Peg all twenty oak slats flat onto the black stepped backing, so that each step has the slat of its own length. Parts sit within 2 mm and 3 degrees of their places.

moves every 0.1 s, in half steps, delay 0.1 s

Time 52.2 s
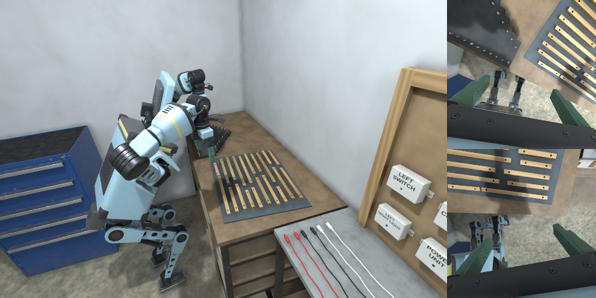C529 R473620452500600500549500413110e419591404 L463616549500600500551500414110e412596594

hold
B500498497
B502494491
B503488482
B505482472
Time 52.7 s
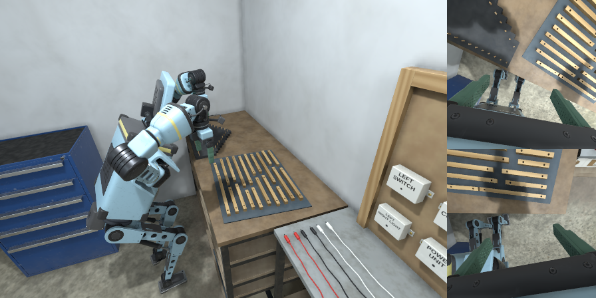C529 R473620449500600500548500412110e418591403 L465615547500600500549500413110e414596593

B506477464
B506472457
B507468452
B508466448
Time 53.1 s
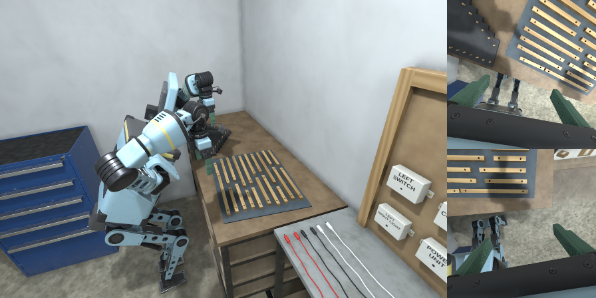C529 R473620428500600500537500407110e414591390 L476616527500600500539500408110e429597580

B508465445
B508464444
B507465446
B507466448
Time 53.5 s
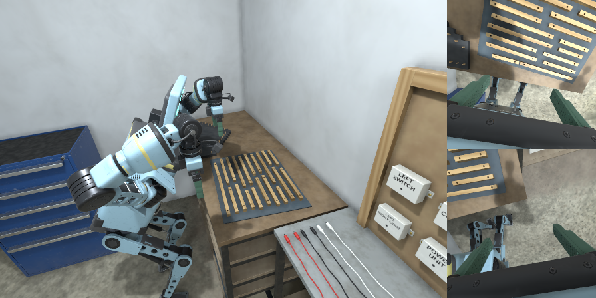C529 R469620399500600500522500402110e404591372 L488616495500600500523500403110e450597556

B507469452
B507473457
B505477464
B504482472
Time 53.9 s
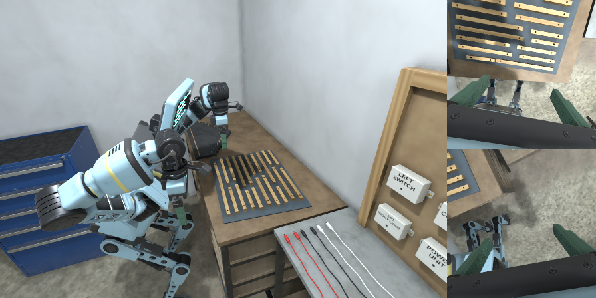C529 R461620375500600500508500400110e393591356 L493616468500600501509501400110e465596532

B503488481
B502494491
hold
hold
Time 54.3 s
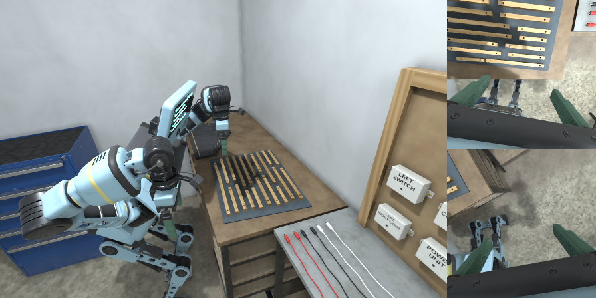C529 R458620367500600500503500400110e387591350 L494616458500600501504501400110e470596521

hold
hold
hold
hold
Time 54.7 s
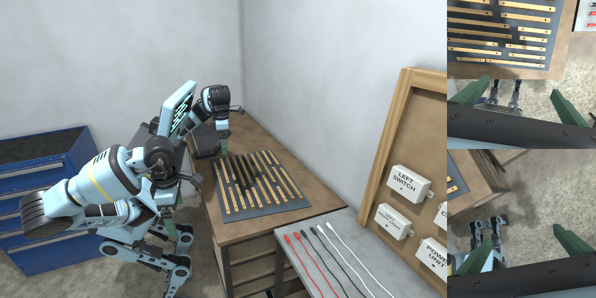C529 R458620367500600500503500400110e387591351 L494616458500600500505500400110e470596522

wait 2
L498500499
L498502496496498502500
L497504491494498505500
L495506487490496508500
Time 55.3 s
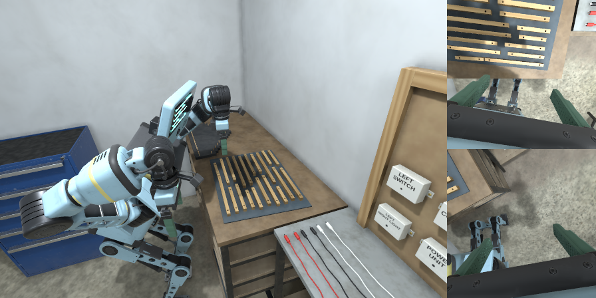C529 R458620367500600500503500400110e387591351 L494616458499600499506499400110e470597522

L491506482488494511500
L489504480483492515500e508508510
L485504475480490518500e508508513
L483504471478488521500e511512512
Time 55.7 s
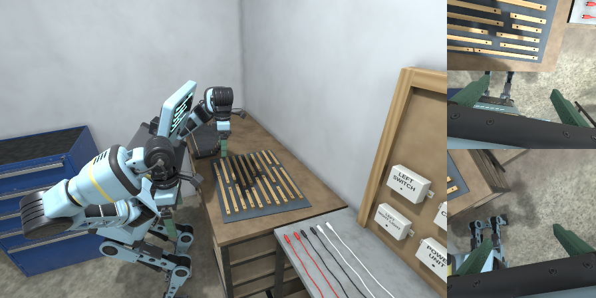C529 R458620367500600500503500400110e387591351 L492617454490599488511489401110e472599523

L479500466476488525500e515518513
L479496466475484529500e516520516
L476488464473482535500e516522516
L476482464472480541500e516526519
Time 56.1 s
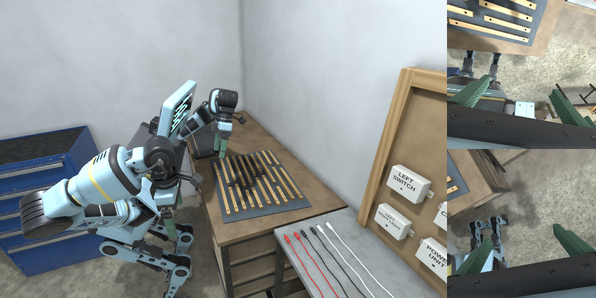C529 R458620367500600500503500400110e387591351 L488617447474591468525475407110e475602526

L476474464471478546500e518526520
L477464467472476551500e520530521
L480454469472474558500e520534524
L488444472473472567500e521540526
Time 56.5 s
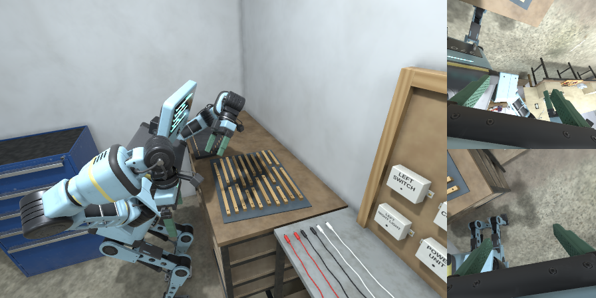C529 R458620367500600500503500400110e387591351 L483610439453569445551470419110e478607530

L498434479476472573500e520538524
L509426487477474579500e518540527
L522420496479476583500e517544529
L540416506482476592500e517548531
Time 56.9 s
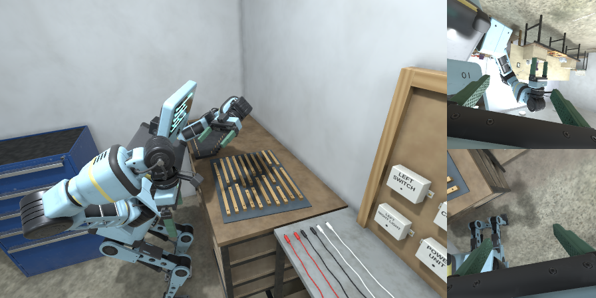C529 R458620367500600500503500400110e387591351 L483596435440526424577493437110e482615535

L559418514485480599500e516550530
L578424525486484605500e515550527
L598434534487488610500e512554532
L616448543489492614500e510558531
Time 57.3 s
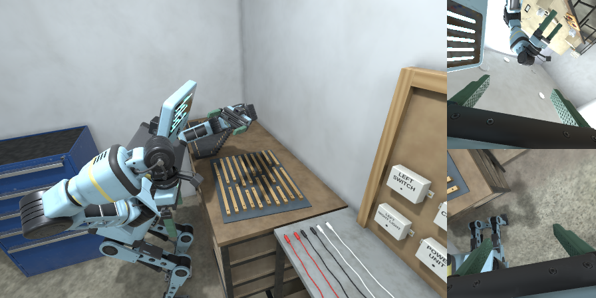C529 R458620367500600500503500400110e387591351 L497579438452474416571545446110e485625542

L630466551487498617500e506556533
L644494556486504622500
L652520558486508626500
L649544559485514628500
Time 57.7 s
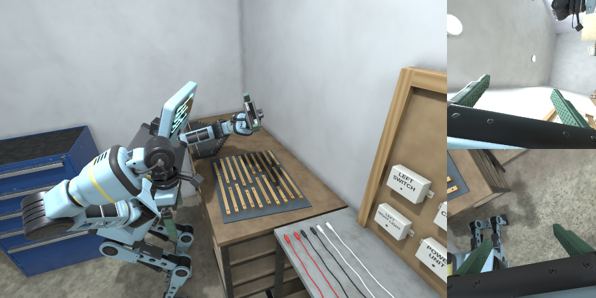C529 R458620367500600500503500400110e387592351 L526574450493440420511579440110e487637548

L642570552481518630500
L623582536479522626500
L597582518478526616500
L569570502477526603500
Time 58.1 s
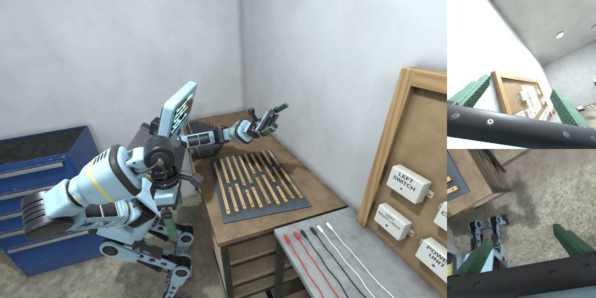C529 R458620367500600500503500400110e387592351 L554589460540445426437542435110e487650553

L548556487474524594500e502522480
L534548475473524586500e504518469
L529542472470522586500e505516465
L522544469472522583500e505516465
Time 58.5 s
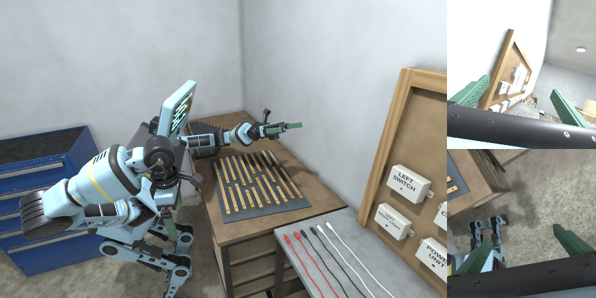C529 R458620367500600500503500400110e387591351 L565602456559467426419470450110e487655548

L515538471472518580500e505510465
L513544475470516582500e503508471
L511550481469514583500e501508477
L509558487467514587500e501506484
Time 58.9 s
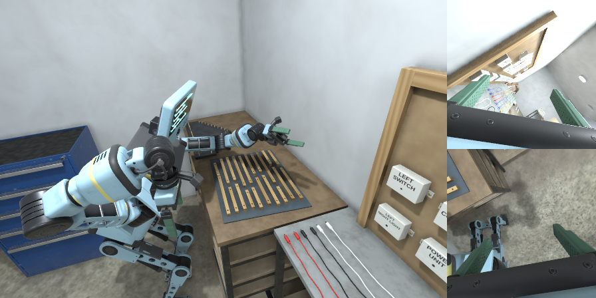C529 R458620367500600500503500400110e387591351 L568612450563487424450418472110e488657542

L506564495466514591500e500510490
L501574498470512593500e499508497
L496584499476510595500e499504502
L490596500489506597500e501490503
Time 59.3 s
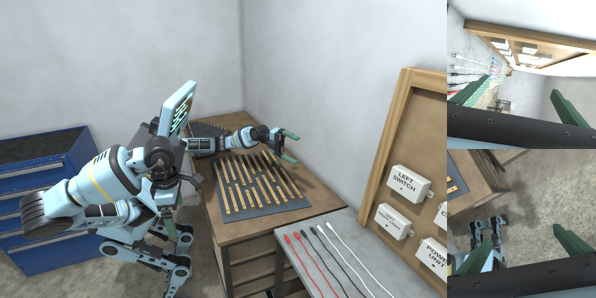C529 R458620367500600500503500400110e387591351 L568625450558508419506400494110e488658541

L480606501506504594500e503472499
L475604505523498579500e502460497
L477596516534494563500e504452491
L480586530542490551500e502446489
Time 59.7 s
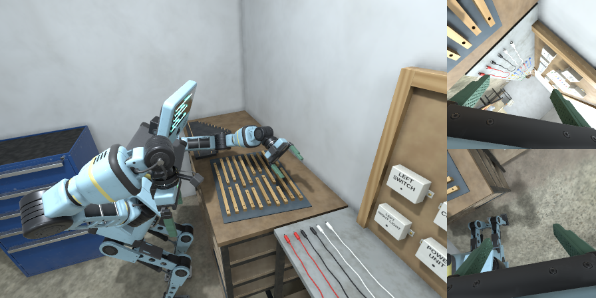C529 R458620367500600500503500400110e387591351 L564647450541546422565424489110e488654541

L483572546544486545500e500444490
L482558558542482541500e500446490
L483542566539478539500e497450491
L483530571537476535500e495458489
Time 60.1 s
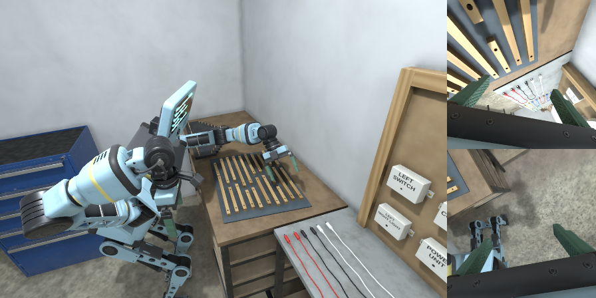C529 R458620367500600500503500400110e387591351 L560662461528579445587456480110e489643539

L484518572536476529500e495460489
L484510569532476527500e493458493
L484506569529474525500e493466493
L485488565526476518500e495464494
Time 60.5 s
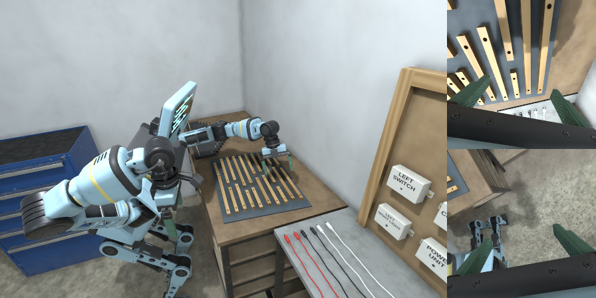C529 R458620367500600500503500400110e387591351 L556665478515595473598483492110e487632537

L484492559525478517500e493472493
L485486553521478515500
L485486546519480515500
L488484543516482511500
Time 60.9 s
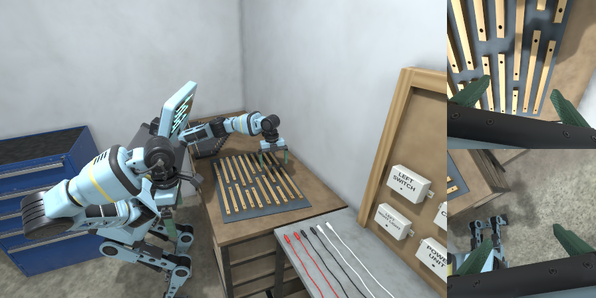C529 R458620367500600500503500400110e387592351 L553663489507599489600494505110e486627536

L488486535513486509500e494480498
L490488529510488507500
L492490522508490506500
L495494514507492505500
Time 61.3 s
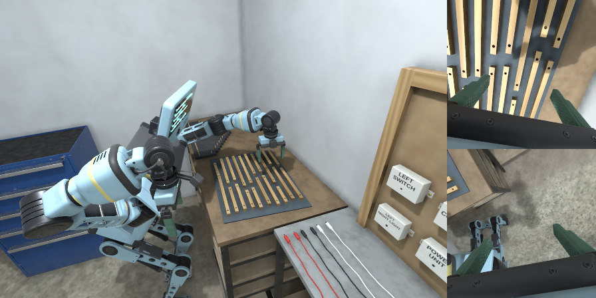C529 R458620367500600500503500400110e387591351 L550660496501600498599499515110e485624535

L498496506
hold
L499500502
hold
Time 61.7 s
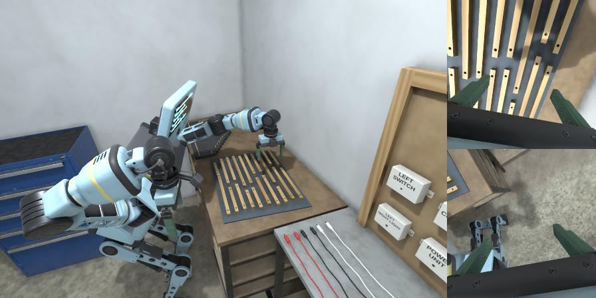C529 R458620367500600500503500400110e387591351 L550659497500600500598500518110e485623535

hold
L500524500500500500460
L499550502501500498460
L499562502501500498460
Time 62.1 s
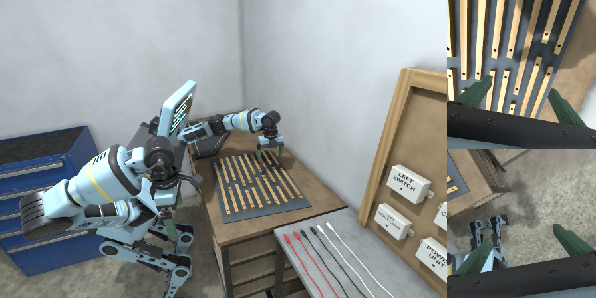C529 R458620367500600500503500400110e387591351 L549663497500600500598500518094e485624536

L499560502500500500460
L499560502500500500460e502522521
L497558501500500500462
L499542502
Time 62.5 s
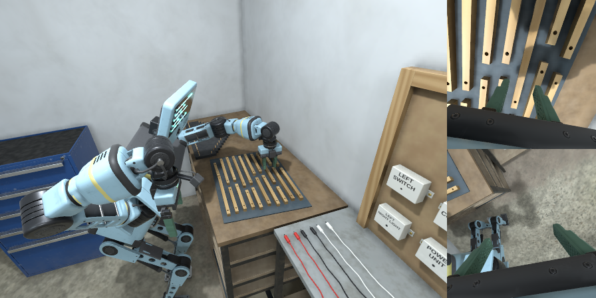C529 R458620367500600500503500400110e387591351 L549677498500600501598499518030e487631542

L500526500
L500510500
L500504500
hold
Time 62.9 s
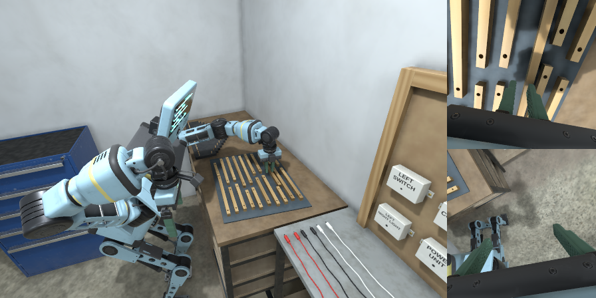C529 R458620367500600500503500400110e387591351 L549681498500600501598500518020e487633543

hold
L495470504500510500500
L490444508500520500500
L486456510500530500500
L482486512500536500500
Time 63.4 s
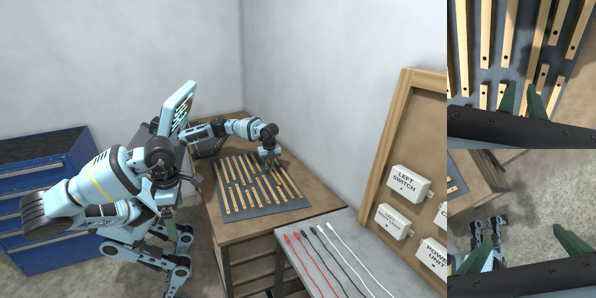C529 R458620367500600500503500400110e387591351 L548675499501600501599499510020e486630544

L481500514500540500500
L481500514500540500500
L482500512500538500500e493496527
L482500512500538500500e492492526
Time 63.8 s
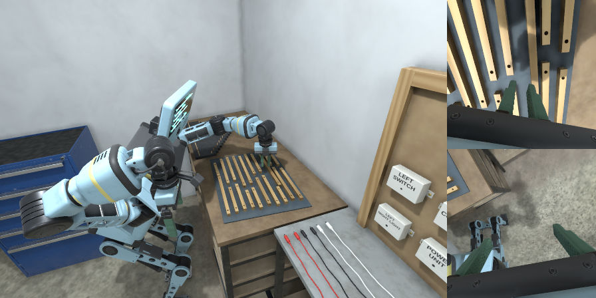C529 R458620367500600500503500400110e387591351 L544673501501600500598499482020e485630550

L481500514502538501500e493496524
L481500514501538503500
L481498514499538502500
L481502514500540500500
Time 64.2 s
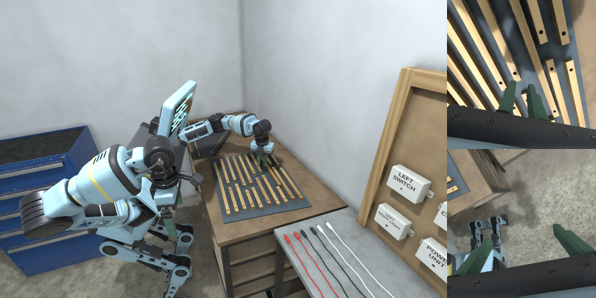C529 R458620367500600500503500400110e387591351 L540673504501600501589500455020e484629555

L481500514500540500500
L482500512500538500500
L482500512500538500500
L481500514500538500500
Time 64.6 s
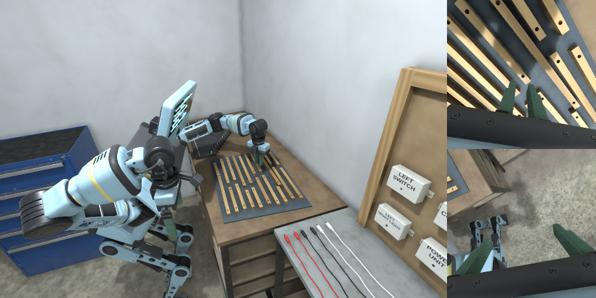C529 R458620367500600500503500400110e387591351 L536673507501600500572499430020e482630561

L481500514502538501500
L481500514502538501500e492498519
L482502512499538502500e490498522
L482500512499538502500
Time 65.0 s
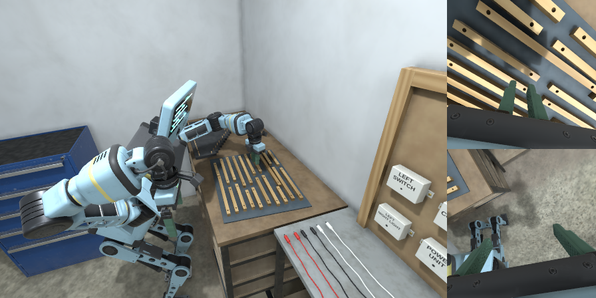C529 R458620367500600500503500400110e387591351 L531673510501600500546500411020e480631567

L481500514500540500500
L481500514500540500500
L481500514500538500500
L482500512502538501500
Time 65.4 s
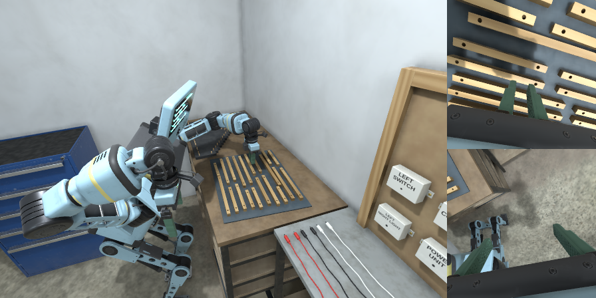C529 R458620367500600500503500400110e387591351 L528673512501600500521500402020e478632570

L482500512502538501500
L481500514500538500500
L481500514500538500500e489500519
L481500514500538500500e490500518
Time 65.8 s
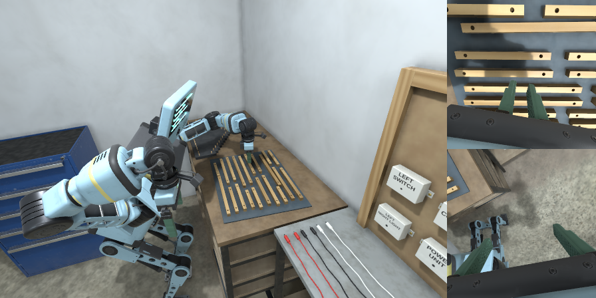C529 R458620367500600500503500400110e387591351 L524673515501600500492500400020e477633574

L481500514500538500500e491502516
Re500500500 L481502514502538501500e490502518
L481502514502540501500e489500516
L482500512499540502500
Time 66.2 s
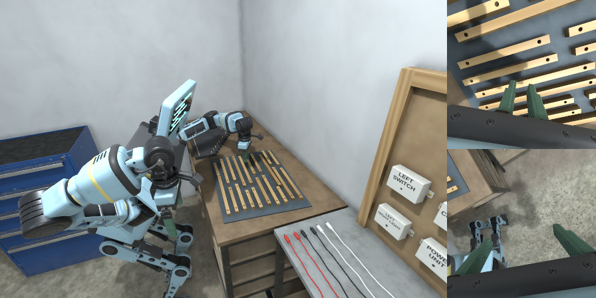C529 R458620367500600500503500400110e387591350 L519674518501600500464501407020e474633578

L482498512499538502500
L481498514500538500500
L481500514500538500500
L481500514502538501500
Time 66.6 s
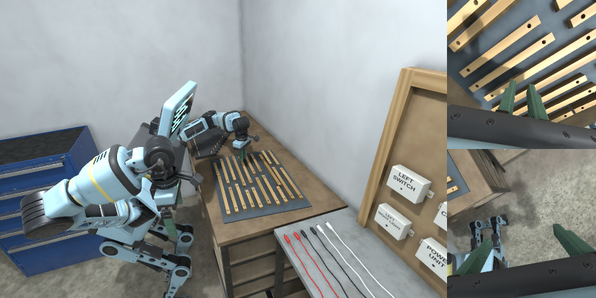C529 R458620367500600500503500400110e387592351 L515673521500600500438500422020e472634582

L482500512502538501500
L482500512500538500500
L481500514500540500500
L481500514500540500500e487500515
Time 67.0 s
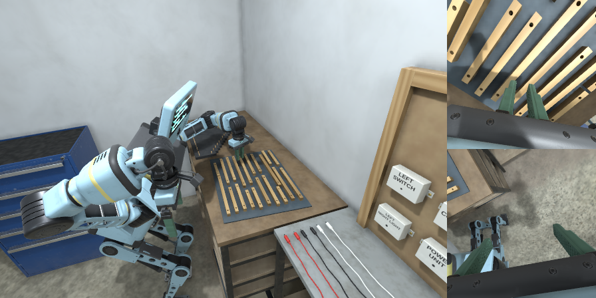C529 R458620367500600500503500400110e387592351 L511673524500600500416500446020e469636586

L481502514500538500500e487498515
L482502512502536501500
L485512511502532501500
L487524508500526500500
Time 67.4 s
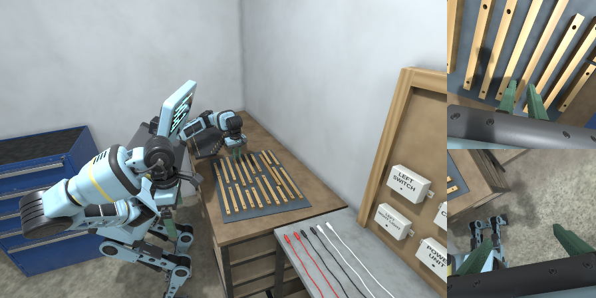C529 R458620367500600500503500400110e387591351 L507674526500600500405501469020e466636589

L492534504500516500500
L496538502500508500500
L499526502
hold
